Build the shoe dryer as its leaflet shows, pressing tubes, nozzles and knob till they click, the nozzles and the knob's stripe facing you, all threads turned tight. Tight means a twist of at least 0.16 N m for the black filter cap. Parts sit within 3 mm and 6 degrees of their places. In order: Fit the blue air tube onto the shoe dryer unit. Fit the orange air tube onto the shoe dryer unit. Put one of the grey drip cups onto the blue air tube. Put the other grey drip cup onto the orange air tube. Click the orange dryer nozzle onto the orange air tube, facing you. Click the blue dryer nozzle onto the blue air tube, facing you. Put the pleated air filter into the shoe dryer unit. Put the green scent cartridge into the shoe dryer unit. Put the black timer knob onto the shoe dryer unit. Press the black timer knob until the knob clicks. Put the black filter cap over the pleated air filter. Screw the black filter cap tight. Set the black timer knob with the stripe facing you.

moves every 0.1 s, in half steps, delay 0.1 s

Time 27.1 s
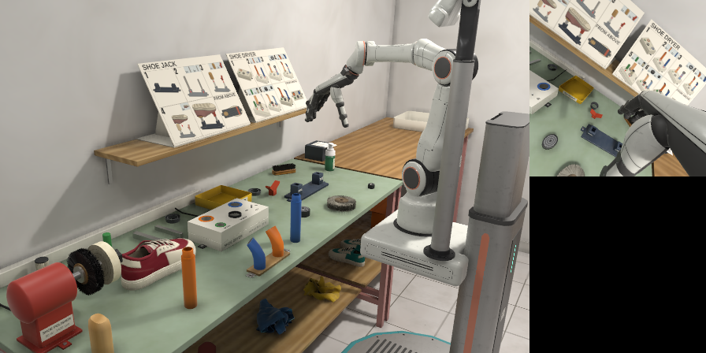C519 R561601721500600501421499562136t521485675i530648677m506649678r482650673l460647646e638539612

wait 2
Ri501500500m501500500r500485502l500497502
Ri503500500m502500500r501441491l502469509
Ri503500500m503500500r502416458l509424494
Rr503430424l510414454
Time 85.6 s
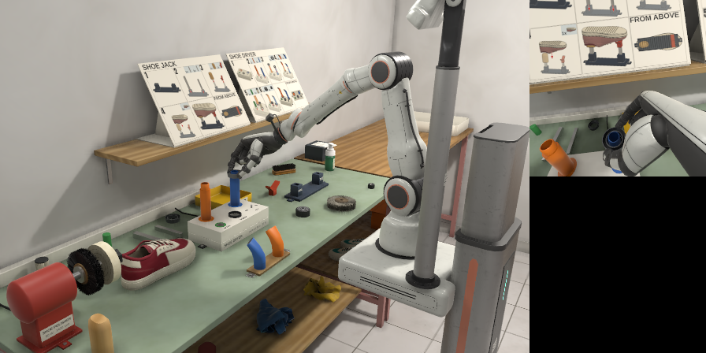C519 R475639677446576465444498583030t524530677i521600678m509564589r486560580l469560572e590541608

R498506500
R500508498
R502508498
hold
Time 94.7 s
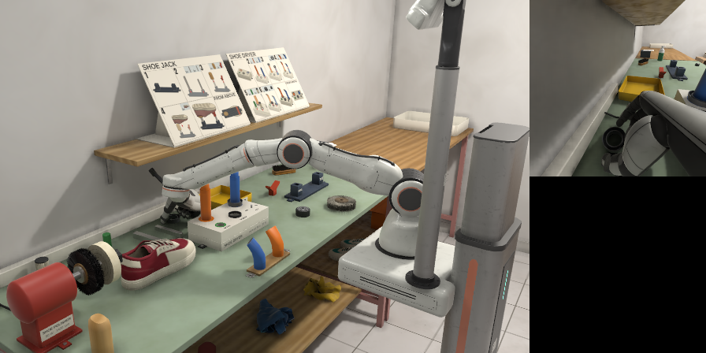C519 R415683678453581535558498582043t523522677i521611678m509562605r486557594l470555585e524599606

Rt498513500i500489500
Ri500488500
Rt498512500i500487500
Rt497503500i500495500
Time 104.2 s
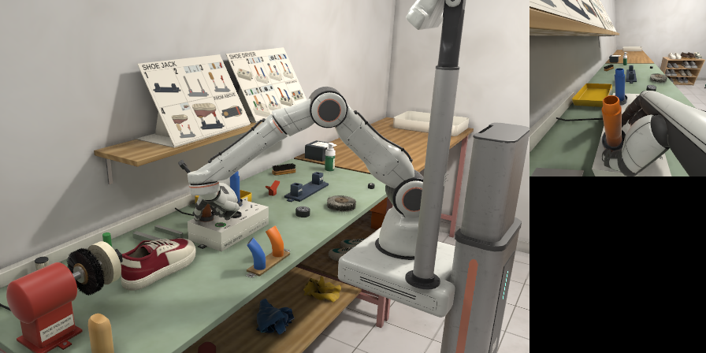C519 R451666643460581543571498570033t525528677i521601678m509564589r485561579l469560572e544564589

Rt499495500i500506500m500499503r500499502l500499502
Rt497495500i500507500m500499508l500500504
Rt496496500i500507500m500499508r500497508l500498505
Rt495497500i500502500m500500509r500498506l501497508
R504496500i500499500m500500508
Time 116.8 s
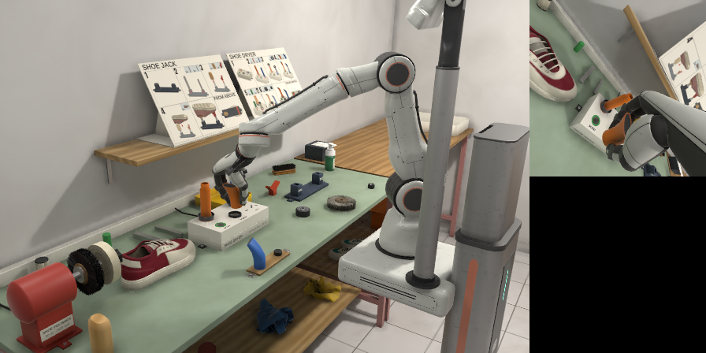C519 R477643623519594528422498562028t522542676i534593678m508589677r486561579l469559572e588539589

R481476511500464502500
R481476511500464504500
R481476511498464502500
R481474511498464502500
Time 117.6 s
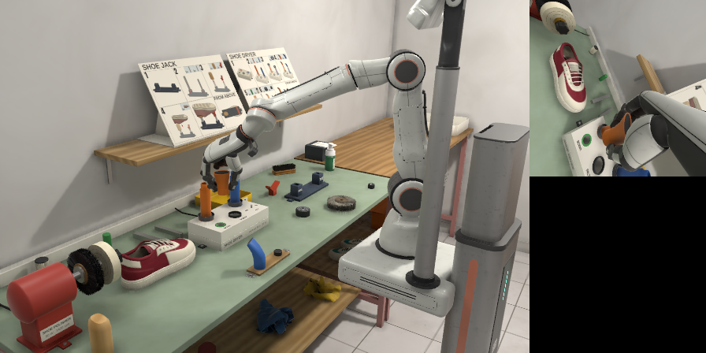C519 R466633627501594533401498510028t522542676i534593678m508589677r486561579l469559572e596538591

R483480511498468502500
R483482511498468502500
R481482511498468502500
R481484513496466502500
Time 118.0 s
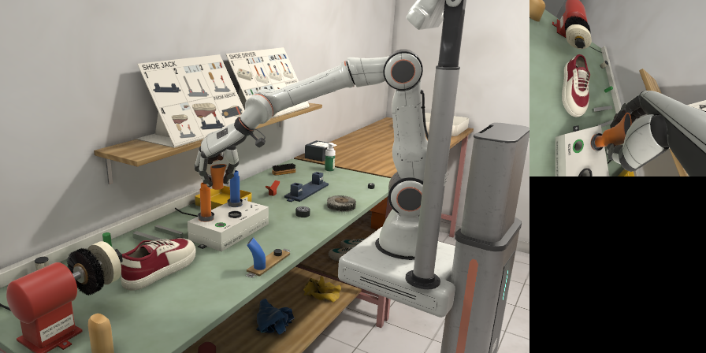C519 R462629629492594533401497485028t522542676i534593678m508589677r486561579l469559572e594538592

R479486515496464500500
R479488515498464500500
R477490515498464502500
R477494519498462502500
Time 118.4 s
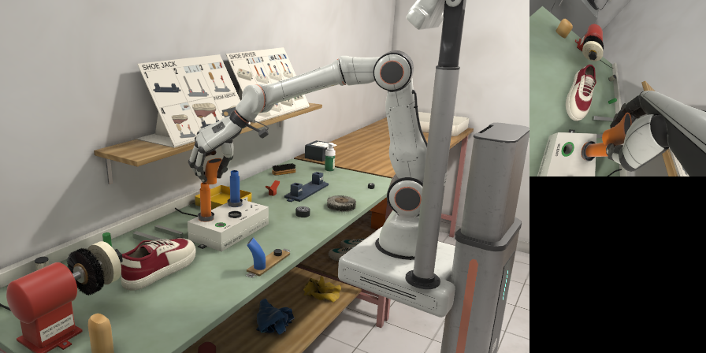C519 R456626632484594530409498460028t522542676i534593678m508589677r486561579l469559572e589540596

R477498520498464502500i498487496
R479502521498468502500
R485504517498476502500
R491504511498484500500
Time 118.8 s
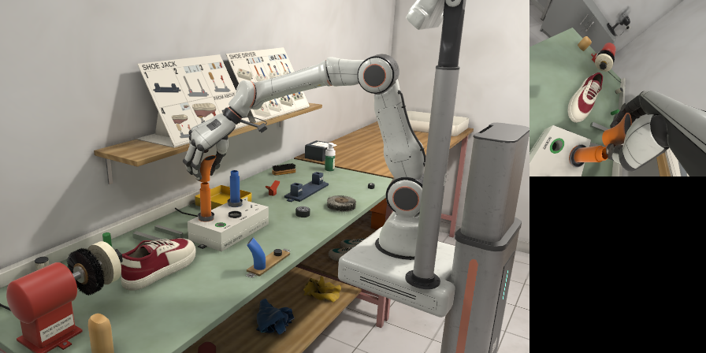C519 R450625636476594524423496437028t521542676i534593678m508589677r486561579l469559572e580543602

R498500504500492500500
hold
R504496500
R502498500
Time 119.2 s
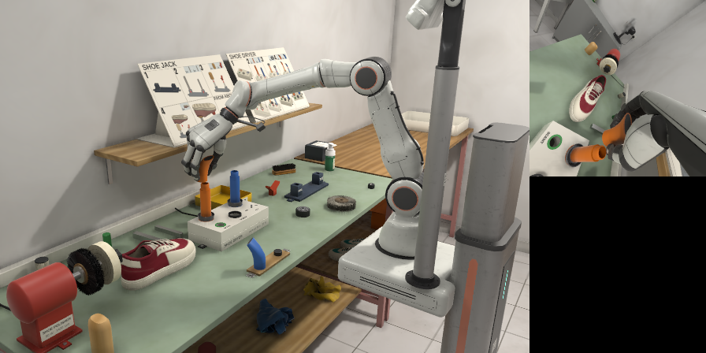C519 R449626637474594522428496431028t521542676i534593678m508589677r486561579l469559572e576544604

hold
hold
hold
R507498513498500500500t503526492i497485496m500489496l500500501
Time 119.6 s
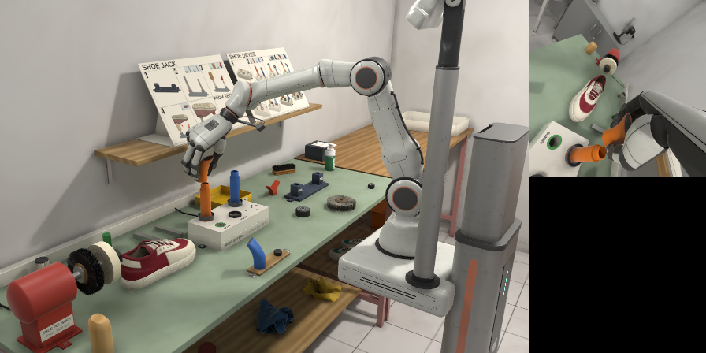C519 R449626637474594522428496431028t521542676i534593678m508589677r486561579l469559572e576544605

R510500525496500498500t505542483i496476492m500482492r500500501
R512506533494500498500t506550477i496472489m499478489
R510514531494500496500t505545481i496474491m499480491r500501499l501500500
R507516522t504538486i496477493m500483494l501501499
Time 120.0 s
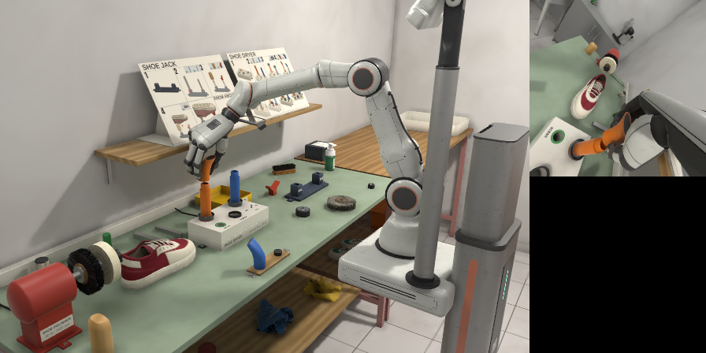C519 R450628642476595519428495431026t521543676i534592678m508589677r486561580l468559573e575545607

R501516510t505536487i496478493m500484494
R500512502
R496508502
R496506502
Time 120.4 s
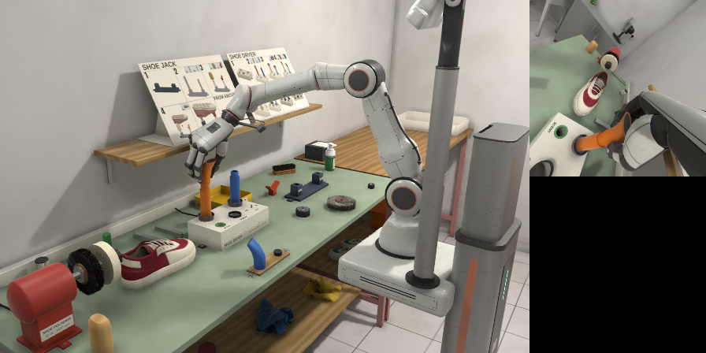C519 R450631644477596518428496431026t521543676i533593678m508589677r486562579l469560572e573547609

R496506502
R500506500t504539485i497476492m500483492l500499500
R502508500t505544482i497474491m500480491
R502508500t506549478i496471489m500478489r499500500
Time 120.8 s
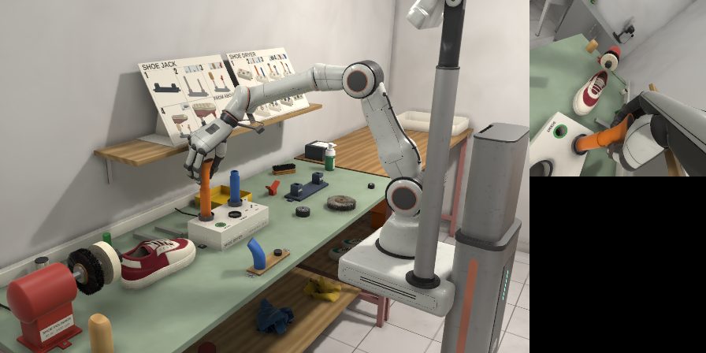C519 R449632645477596518428496431026t521543676i534593678m508589678r486562579l469560572e572547610

Rt507551477i495470489m499476489
R502500500
hold
R500502500
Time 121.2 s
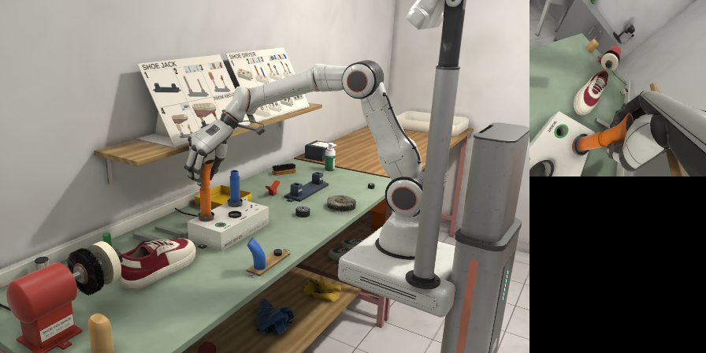C519 R450633645477596518428496431026t521543676i534592678m509588678r485562579l468559572e572547610

R502510500
R504520500
R504528500
R502530500
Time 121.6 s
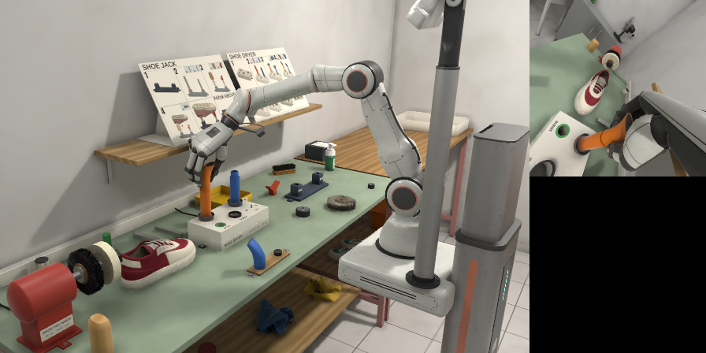C519 R450635644477596518428496431026t521543676i534592678m509588678r485562579l468559572e571547610

R502534500
R502534500
R502534500t507552476i496473490m499477489
hold
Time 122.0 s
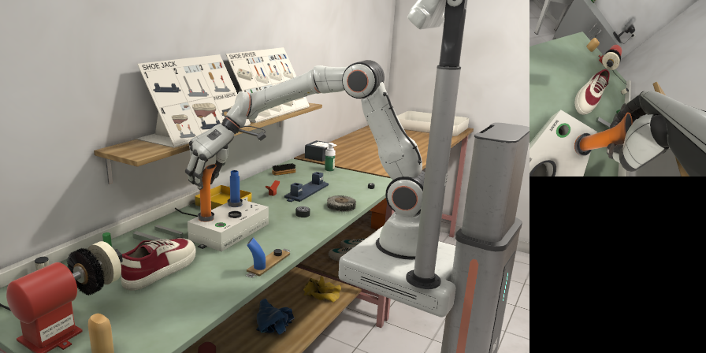C519 R450637644476595518428495431026t521543676i534592678m508588677r485562579l468559572e571547610

hold
R502516500
R504502502t505540484i496480493m500482492
R504502502500500498500t501514496i499493498m500494497
R504502500t500499500i500501500m499500500
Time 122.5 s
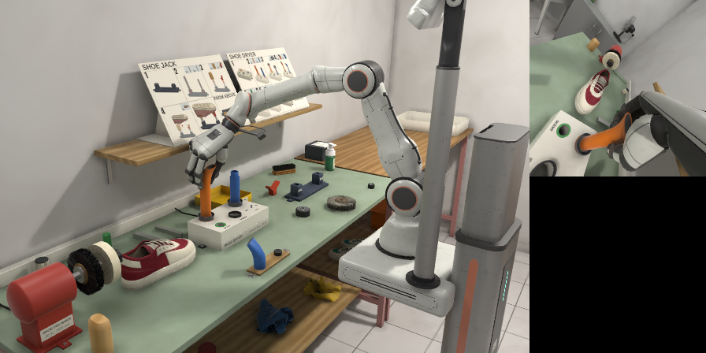C519 R450636644476595518427495431026t521543676i534592678m508588677r485562579l468559572e572547610

Rm500501500
Rt500498500i500501500m500501500
Rt500499500i500502500m500502500
Rt500494500i500505500m500506500r500499502l500499502
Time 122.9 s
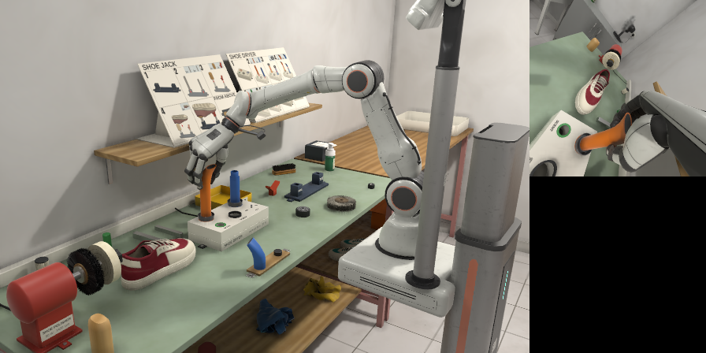C519 R450636644477595518427495431031t521540676i535594678m508590678r485562579l468559572e572547609

Rt500489500i499511500m501513500l502496504
Rt500488500i499512500m501516500r500497508l501499506
Rt501493500i499506500m501509500r500498505l502497506
Rr500498509l501499507
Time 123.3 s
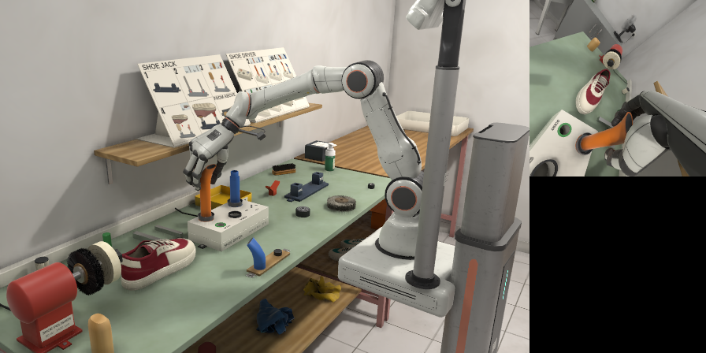C519 R450637644477596518427496431052t521530676i534605678m508603678r485560583l469556576e572547610

Ri500498500r500499507l501499506
R502496498r500499506
R507488492l501500502
R515478483
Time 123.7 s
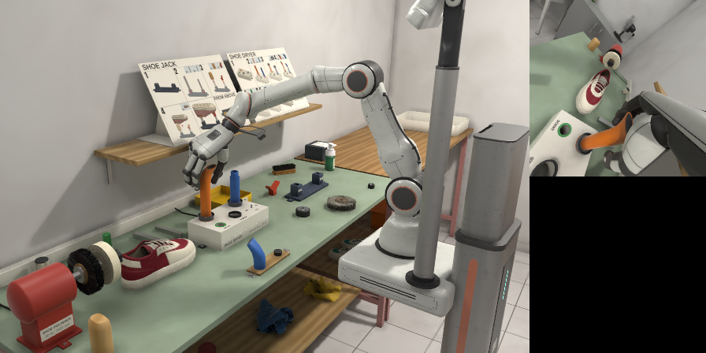C519 R450637644477596518427496431056t521528676i534605678m509606678r486557592l469555583e572547609

R531470460
R544466437t500498500i500502500m500502500
R553468419
R558472414
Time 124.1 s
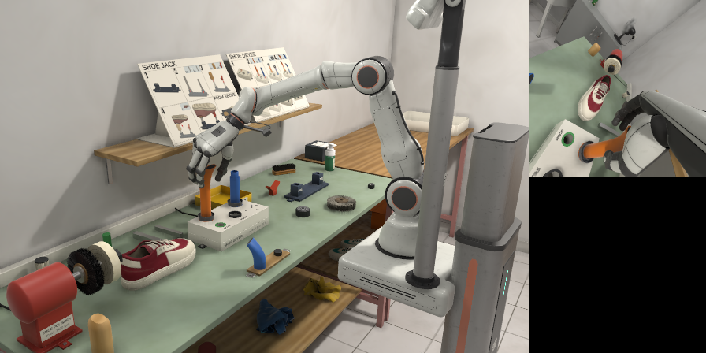C519 R456631636476595519427495431057t521527676i534605678m509606678r486557593l470555584e580543604

R560476412500500498500
R558480412
R558480410
R558482412498498496500
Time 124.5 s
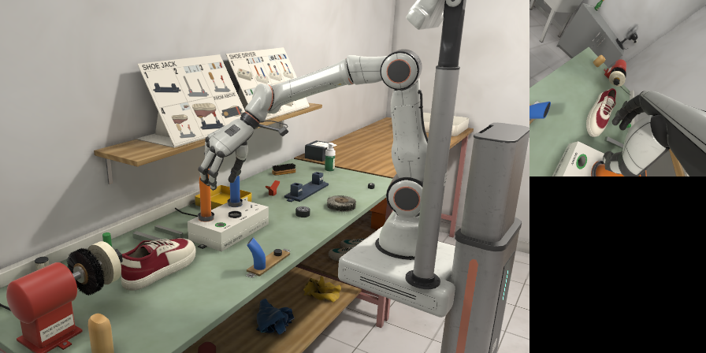C519 R468626616476595519427496432060t521526676i534607678m509608678r486557593l470555584e597538593

R560484410
R558486410
R558486410496500498500
R558486412496500496500
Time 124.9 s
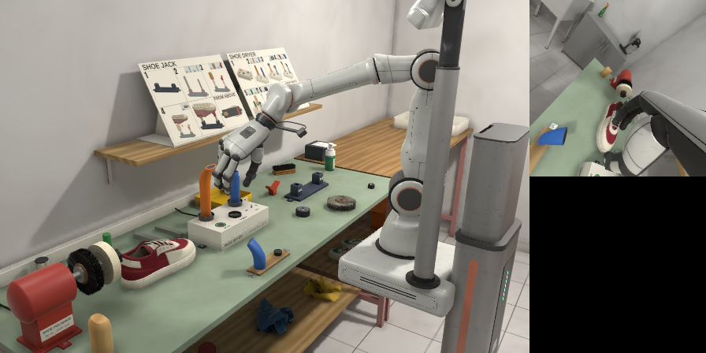C519 R481623596477595519427497431060t521526676i534607678m509608678r486557593l470555584e614538587

R558486410
R556488412498498496500
R558490410
R556490412496500496500
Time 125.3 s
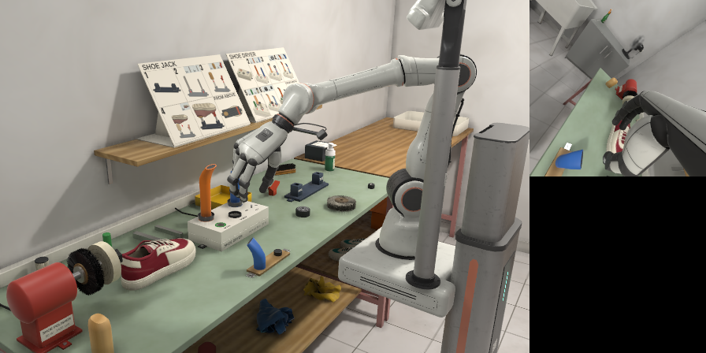C519 R493620576479596519427497431060t521526676i534607678m509608678r486557593l470555584e629540589

R556490412496500494500
R556494410494498494500
R554496413494498494500
R551498419495498492500
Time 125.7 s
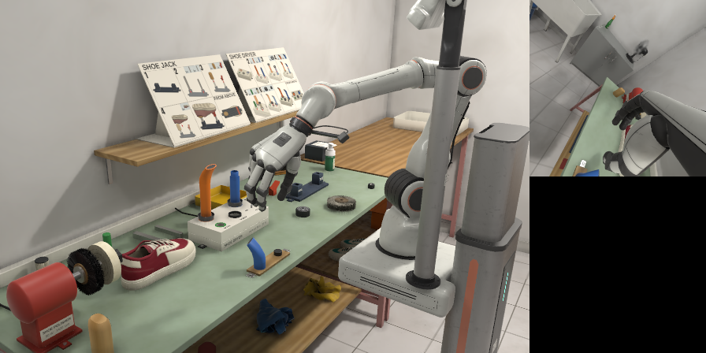C519 R506619556482597517427498431060t521526676i534607678m509608678r486557593l470555584e637543597

R540504439493498487500
R522510463491500485500
R502520496487500483500
R482524529487498483500
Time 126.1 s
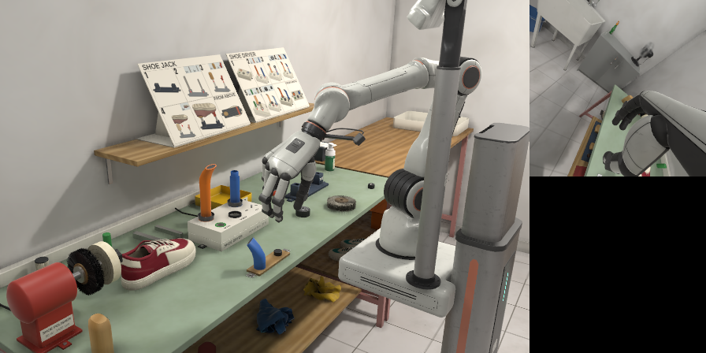C519 R515620542489598513428501431060t521526676i534607678m509608678r486557593l470555584e636543602

R464530560485498481500
R451532581487498483500
R446536593487498483500
R446534595489498485500
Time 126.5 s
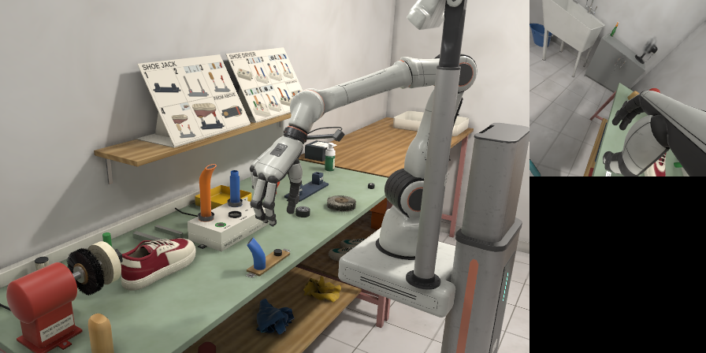C519 R509626552502600504429504429060t521526676i534607678m509608678r486557593l470555584e627540592

R446534595491498485500
R448534593491496487500
R448538593491494487500
R452540589491492485500
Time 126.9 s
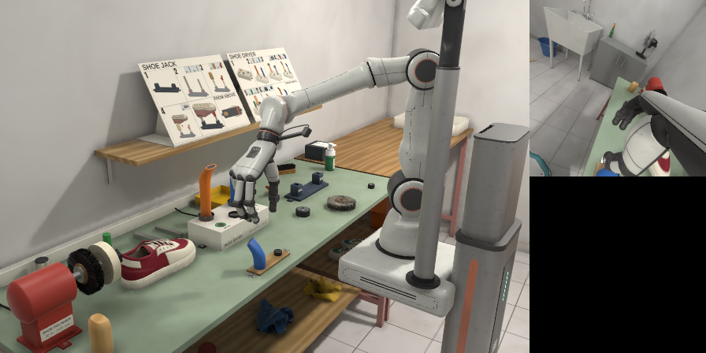C519 R497634572513599495432505427060t521526676i534607678m509608678r486557593l470555584e604538589

R461544582487488485500
R471548570485484485500
R487548547483480485500
R502546526481478483500
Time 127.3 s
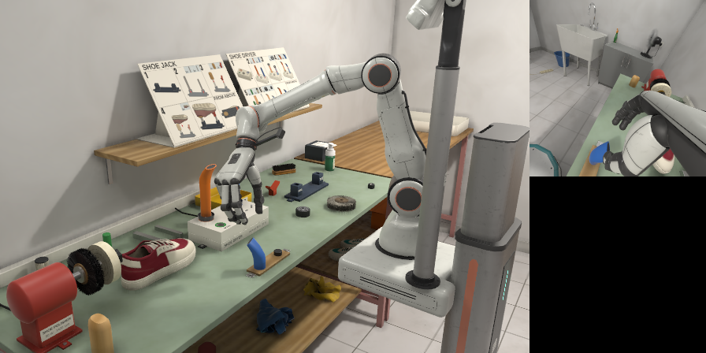C519 R489643590525596486439504421060t521526676i534607678m509608678r486557593l470555584e579543598

R507542514481480483500
R507536513483482483500
R503526512489486487500
R499516512493492489500
